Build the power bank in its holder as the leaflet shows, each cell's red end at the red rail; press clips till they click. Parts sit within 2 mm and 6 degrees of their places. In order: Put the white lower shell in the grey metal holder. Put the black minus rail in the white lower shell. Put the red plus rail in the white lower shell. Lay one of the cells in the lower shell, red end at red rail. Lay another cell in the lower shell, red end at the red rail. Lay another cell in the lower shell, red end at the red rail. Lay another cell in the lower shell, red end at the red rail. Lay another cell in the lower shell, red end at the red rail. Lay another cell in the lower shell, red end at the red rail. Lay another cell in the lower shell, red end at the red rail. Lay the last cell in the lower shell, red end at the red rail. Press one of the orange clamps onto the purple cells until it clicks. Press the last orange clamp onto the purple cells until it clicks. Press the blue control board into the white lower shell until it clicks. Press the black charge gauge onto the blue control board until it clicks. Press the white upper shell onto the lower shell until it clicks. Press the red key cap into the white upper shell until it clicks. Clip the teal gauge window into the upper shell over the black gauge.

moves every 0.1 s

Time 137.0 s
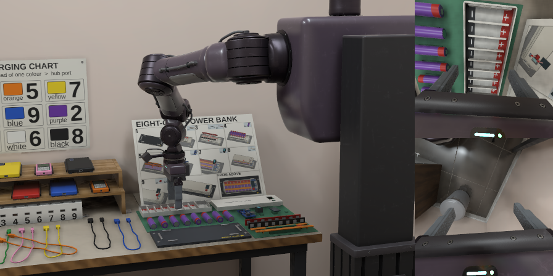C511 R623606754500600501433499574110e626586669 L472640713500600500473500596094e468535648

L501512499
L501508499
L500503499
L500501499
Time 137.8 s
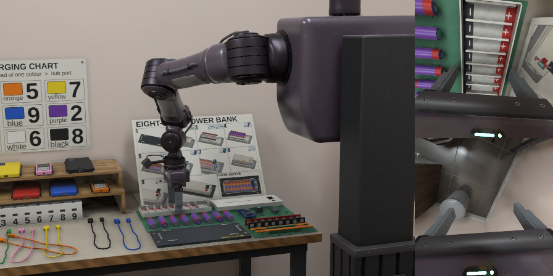C511 R623606754500600501433499574110e627586669 L472644714500600500473500596094e470537649

hold
hold
hold
hold
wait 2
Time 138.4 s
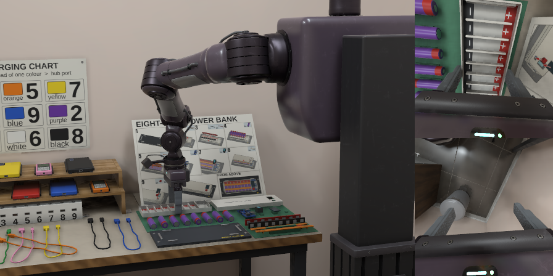C511 R623606754500600501433499574110e627586669 L472644714500600500473500596079e470537649

L501492496
L502486492
L507485479
L513489464
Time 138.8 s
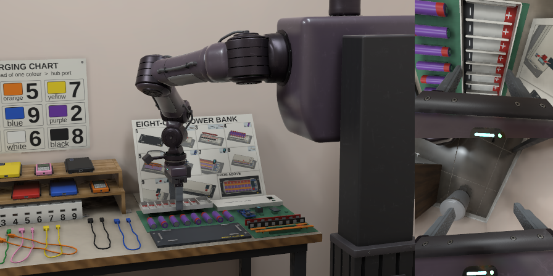C511 R623606754500600501433499574110e627586669 L473640710500600500473500596079e465534644

L515493454
L517497450
L518500449e483497472
L518500450e486496474
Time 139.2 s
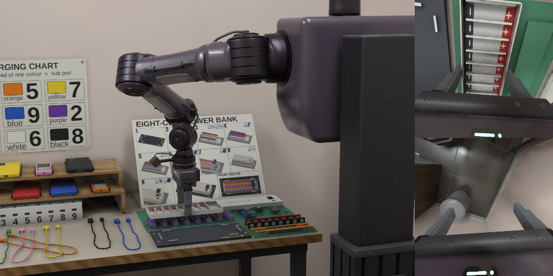C511 R623606753500600501433499574110e626586669 L481639688500600500473500596079e455532629

L518499450
L518500450
L516501454
L514503460
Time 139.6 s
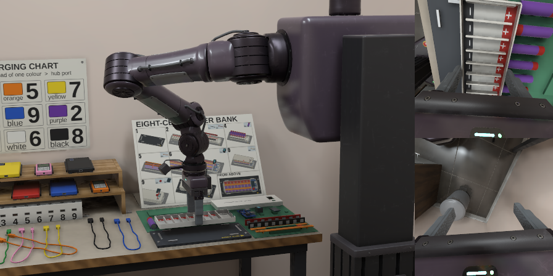C511 R623606754500600501433499574110e627586669 L489639667500600500473500596079e450532616

L510506474
L505508486
L502505495
hold
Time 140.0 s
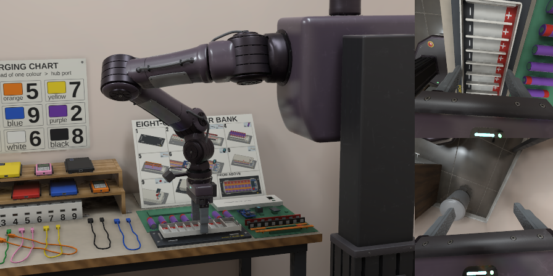C511 R623606754500600501433500574110e627585669 L492642660500600500473500596079e450533613

hold
hold
hold
hold
L500500500
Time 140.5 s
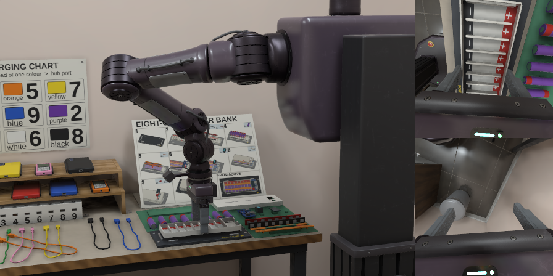C511 R623606754500600501433499574110e627586669 L492642660500600500473500596079e450533613

hold
hold
hold
L500501500
L500503500
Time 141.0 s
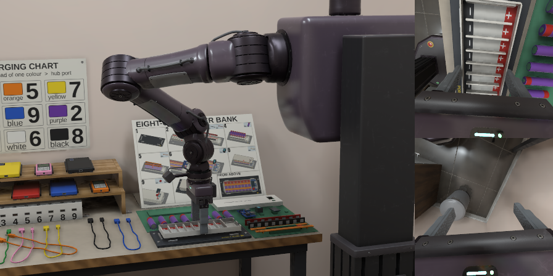C511 R623606754500600501433499574110e627586669 L492642660500600500473500596079e450534613

L501506499
L501507499
hold
hold
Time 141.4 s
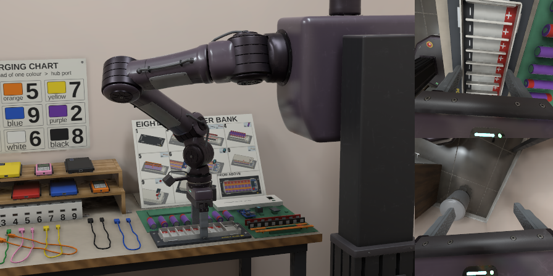C511 R623606754500600501433499574110e627585669 L492644660500600500473500596079e450534614

hold
hold
L500501499500500500513
hold
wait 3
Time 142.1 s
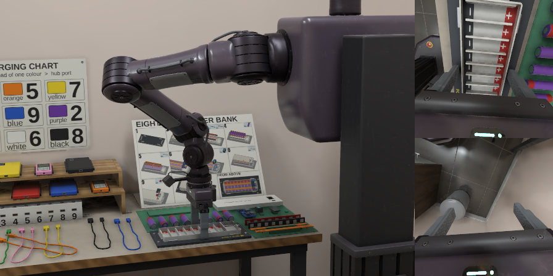C511 R623606754500600501433499574110e627586669 L492645660500600500473500596092e450535614

L501499499
hold
hold
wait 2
L501492500
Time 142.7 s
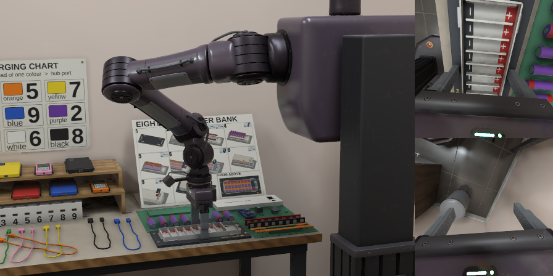C511 R623606754500600501433499574110e627586669 L492645660500600500473500596092e450535614

L503484500500500500460
L515482504500500500460e502495511
L530485508500500500460e507498526
L542491512e514505538
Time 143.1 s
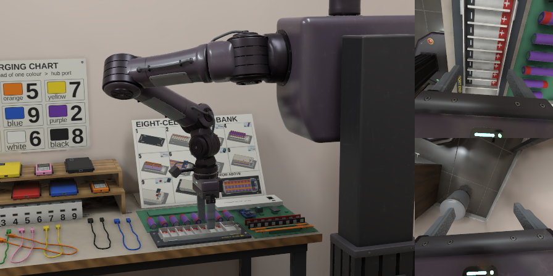C511 R623606753500600501433499574110e627586669 L498638662500600500473500596081e451533618

L548497514500500500460e521509545
L551499514500500500460
L551499515500500500466
L551499514
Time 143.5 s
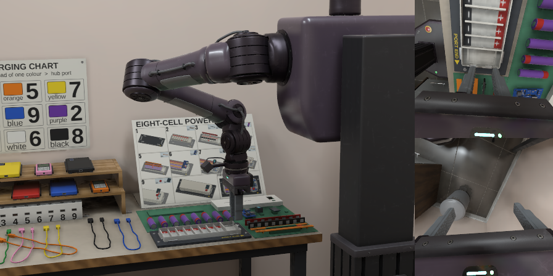C511 R623606754500600501433499574110e627586669 L520637670500600500473500596023e461538638

L549499514
L546500512
L540501511e533507527
L527503507e524503518
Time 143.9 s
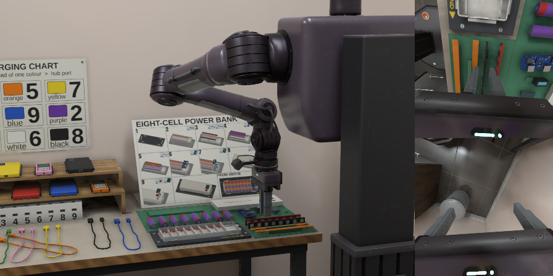C511 R623606754500600501433499574110e627586669 L540638677500600499473501596018e476542653

L514505504501500500500
L505504501
hold
hold
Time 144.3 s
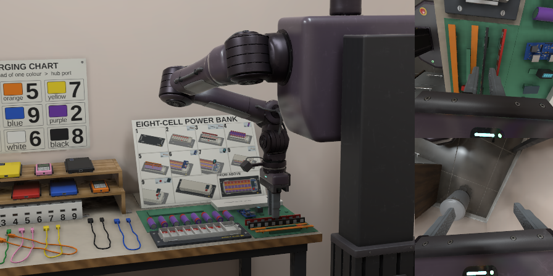C511 R623606754500600501433499574110e627586669 L544639678500600500473500596018e480543656

hold
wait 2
L499499499
hold
hold
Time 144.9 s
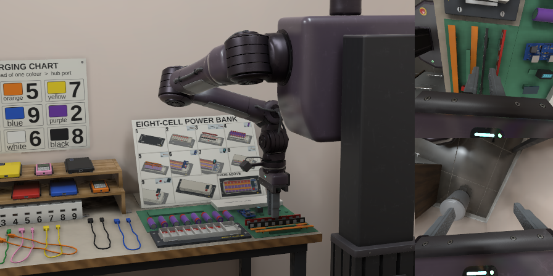C511 R623606754500600501433499574110e627586669 L544639678500600500473500596018e479543656

L499500498
hold
hold
L500502499
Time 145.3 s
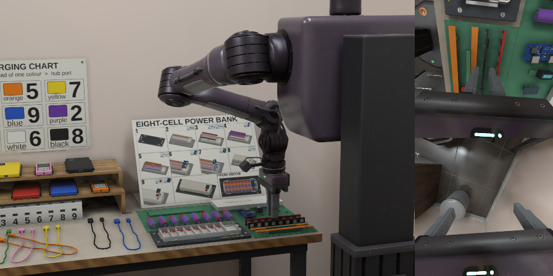C511 R623606754500600501433499574110e627586669 L544639678500600500473500596018e479543655

L500506499
L500508499
L500507499
L500505499
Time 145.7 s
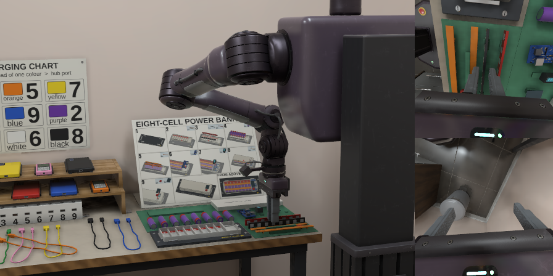C511 R623606754500600501433499574110e627586669 L544643678500600500473500596018e480545655

L500503499
hold
hold
L499499499500500500482
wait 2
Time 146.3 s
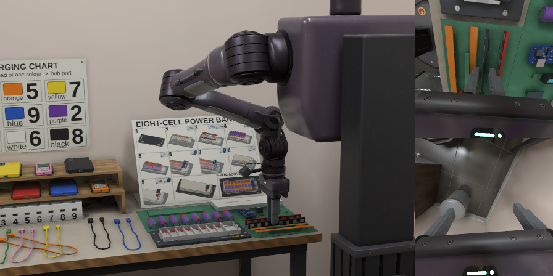C511 R623606754500600501433499574110e627586669 L544643678500600500473500596018e480545655

L500500499
hold
hold
hold
hold
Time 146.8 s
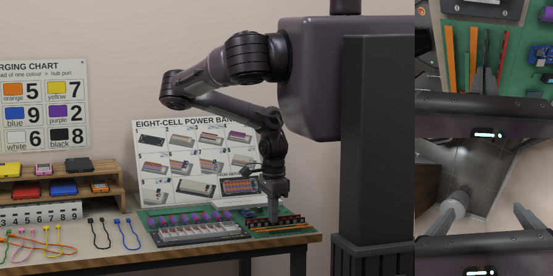C511 R623606754500600501433499574110e627586669 L544643678500600500473500596003e480545655

L499492499
L497485497
L487480493
L474480488
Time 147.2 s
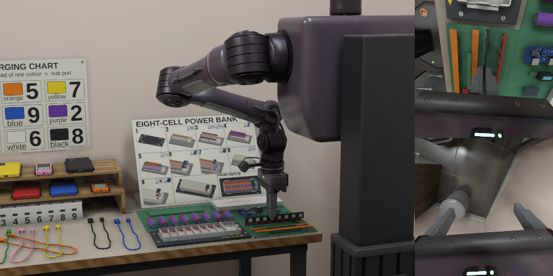C511 R623606754500600501433499574110e627586669 L541638677500600500473500596003e477542654

L463487482
L456495479
L454499478e465489463
L454499478e468487460
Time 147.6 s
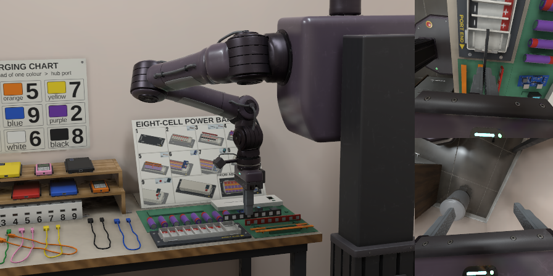C511 R623606754500600501433499574110e626586669 L523635668500600500473500596003e461537639

L454499478
L454500478
L454500478
L455500478
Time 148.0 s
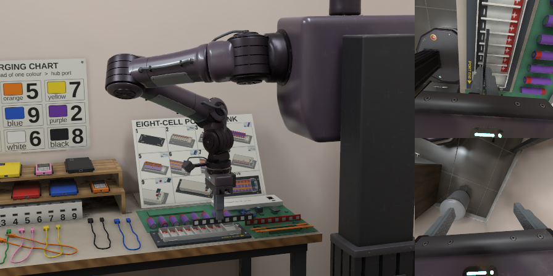C511 R623606754500600501433499574110e626585669 L503635658500600500473500596003e450533616

L459501480
L466502483
L478505489
L489507495
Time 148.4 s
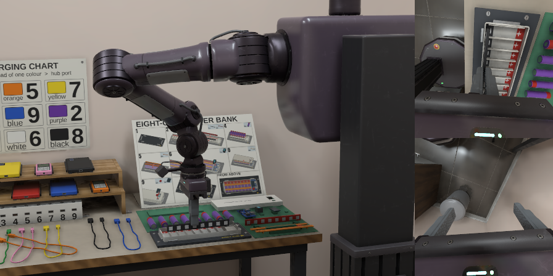C511 R623606753500600501433499574110e626585669 L488636650501600500473500596003e447530599

L496504498
L499501499
hold
hold
hold
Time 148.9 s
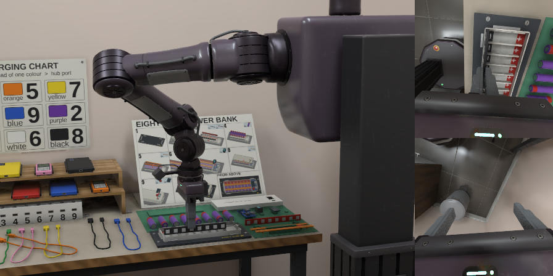C511 R623606754500600501433499574110e627585669 L486637649500600500473500596003e447530599

L501499499
L502499500
L503499500
hold
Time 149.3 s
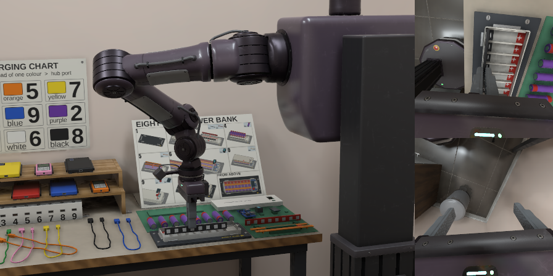C511 R623606754500600501433500574110e627585669 L487637650500600500473500596003e447530599

L501499499
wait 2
L501501499
L500503499
L500505499
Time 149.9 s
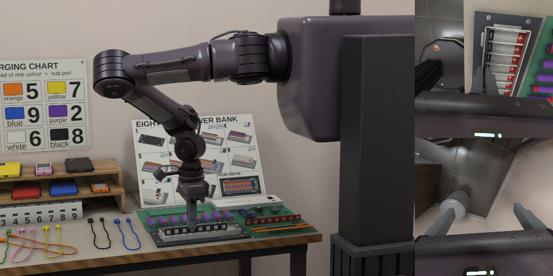C511 R623606754500600501433499574110e627585669 L487638650500600500473500596003e448530599

L501506499
L501507500
L501506500
L501503499
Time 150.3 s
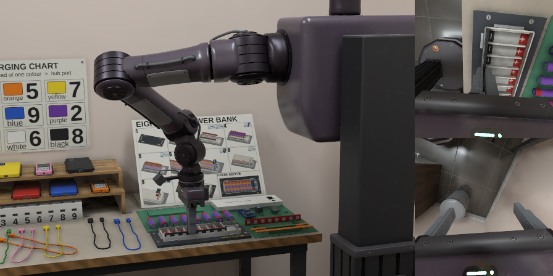C511 R623606754500600501433499574110e627585669 L487641650500600500473500596003e448531601

hold
L501500499
hold
L501500499500500500511
hold
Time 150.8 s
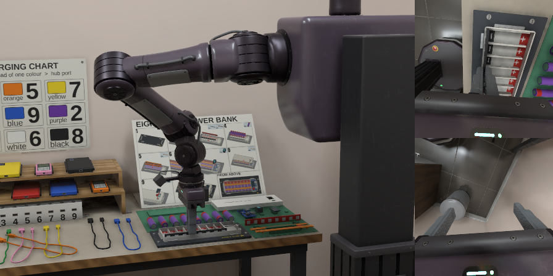C511 R623606754500600501433499574110e627585669 L487642650500600500473500596003e448531600

hold
hold
hold
hold
L502493501
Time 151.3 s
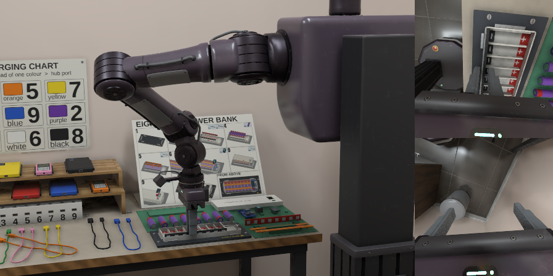C511 R623606754500600501433499574110e627585669 L487641649500600500473500596014e448531601

L506487503500500500504
L518488509e502499520
L530493516e506503538
L538497522
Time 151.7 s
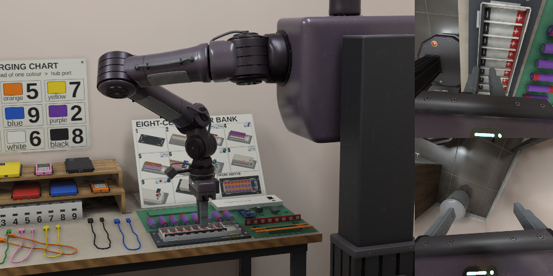C511 R623606753500600501433499574110e627586669 L496637655500600500473500596018e448531608

L543499525
L544499525
L544499524
L544499524
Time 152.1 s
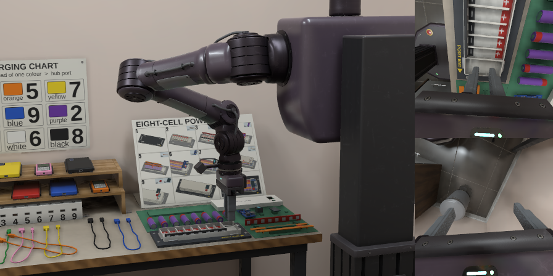C511 R623606754500600501433499574110e627586669 L515637668500600500473500596018e456536631

L543499525e531507544
L543499525e534505541
L543499524
L539500522
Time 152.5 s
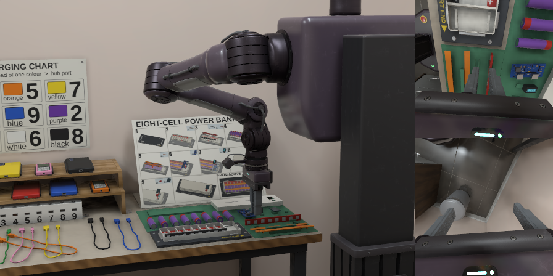C511 R623606754500600501433499574110e627586669 L534637680500600500473500596018e471540649

L533501518
L522503512
L511504506
L504503502
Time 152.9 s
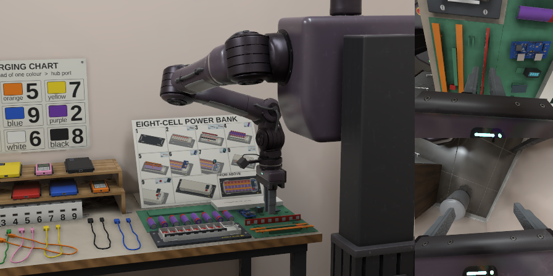C511 R623606754500600501433499574110e627586669 L542639685500600500473500596018e480542656

hold
hold
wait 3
L498500499
hold
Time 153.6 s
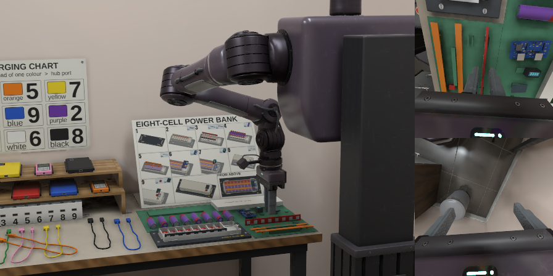C511 R623606754500600501433499574110e627586669 L542639685500600500473500596018e480543656

L498499498
L499499498
hold
hold
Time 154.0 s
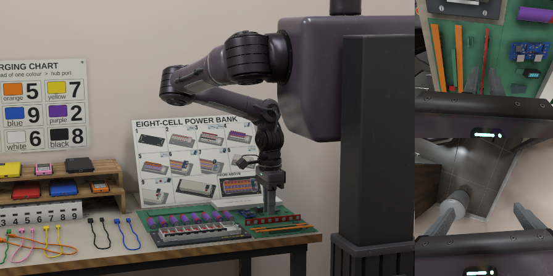C511 R623606754500600501433499574110e626586669 L542639685500600500473500596018e480543656

L500503499
L500506499
L500508499
L500508499
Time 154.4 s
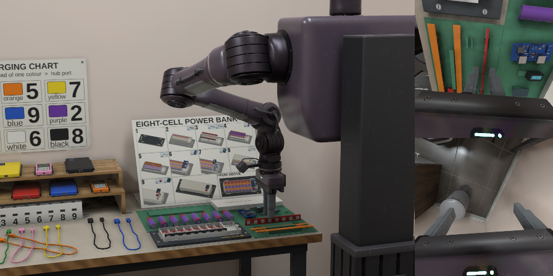C511 R623606754500600501433499574110e626586669 L542642685500600500473500596018e480544656

L500505499
L500502499
hold
L499500499
L499500499500500500482
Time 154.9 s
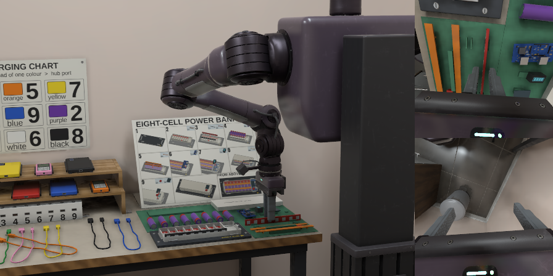C511 R623606754500600501433499574110e627586669 L542643685500600500473500596018e481545656

hold
hold
L500499499
hold
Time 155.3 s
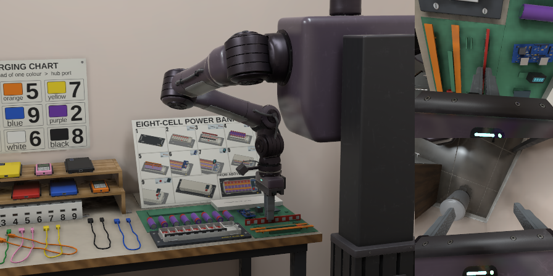C511 R623606754500600501433499574110e627586669 L542643685500600500473500596004e481545656

hold
hold
hold
L499492499
L497485498
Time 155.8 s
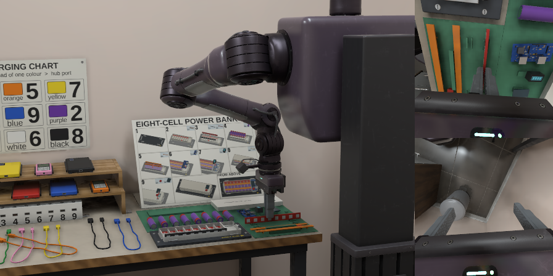C511 R623606754500600501433499574110e627586669 L542641685500600500473500596003e480544656

L486481495e486486495
L473480491
L462486489
L454494486
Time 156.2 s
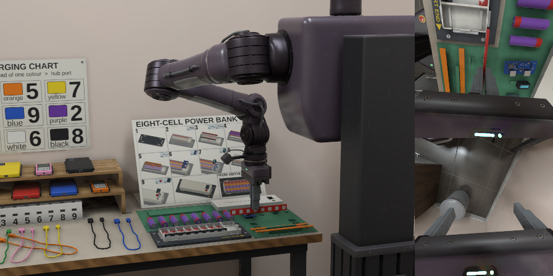C511 R623606754500600501433499574110e626586669 L529635681500600500473500596003e471538650

L451499485
L451500486
L452500486
L453499485e477489464
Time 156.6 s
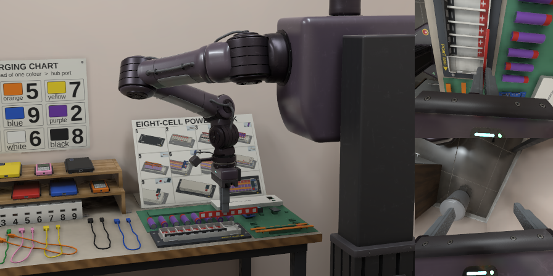C511 R623606754500600501433499574110e626586669 L507635674500600500473500596003e457535633

L452499486e480488464
L453500487e484491465
L457501487
L463502489
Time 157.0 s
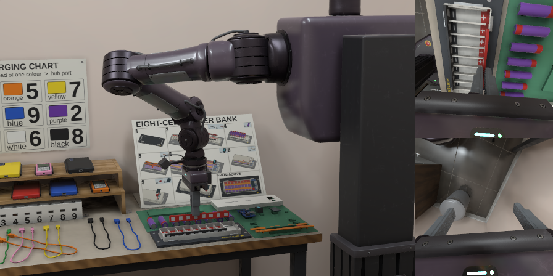C511 R623606754500600501433499574110e626586669 L487635668500600500473500596003e450531616

L476505493
L488507496500499501500
L496504498
hold
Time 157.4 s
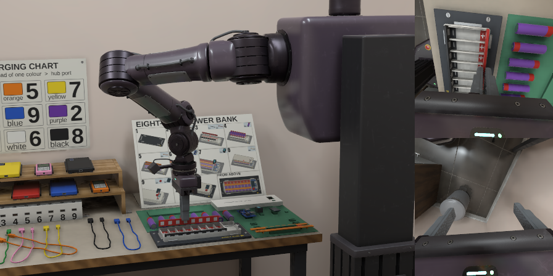C511 R623606754500600501433500574110e626586669 L481637666500600500472500596003e449531611

hold
hold
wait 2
L502499500
L503499500
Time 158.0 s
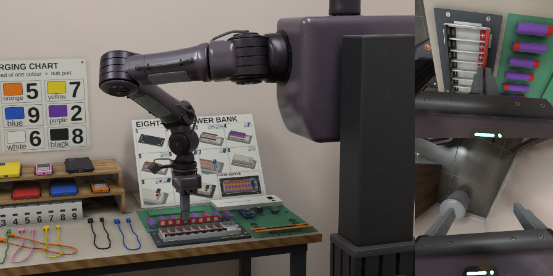C511 R623606754500600501433499574110e627586669 L482637667500600500472500596003e449531611

hold
hold
hold
L501501499500501500500
L501503499
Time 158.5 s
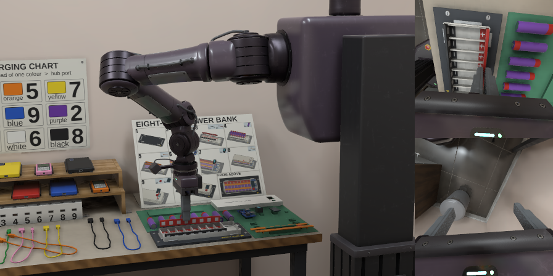C511 R623606754500600501433499574110e627586669 L482638667500600500473500596003e449531612

L500505499
L500506499
L501507499
L501507499
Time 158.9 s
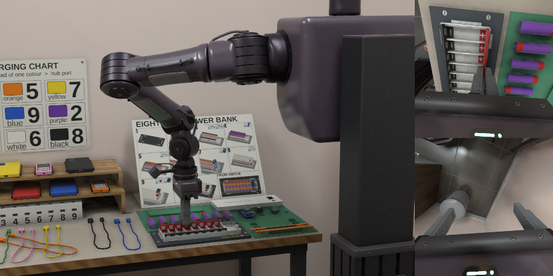C511 R623606754500600501433499574110e627586669 L482641666500600500473500596003e449532613

hold
hold
L501496499
L501492499500500500500
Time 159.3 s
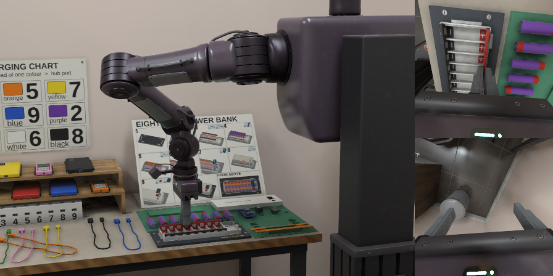C511 R623606754500600501433500574110e627586669 L482640666500600500473500596003e449532613

L500489500
L501490499
L501494499
L500497499
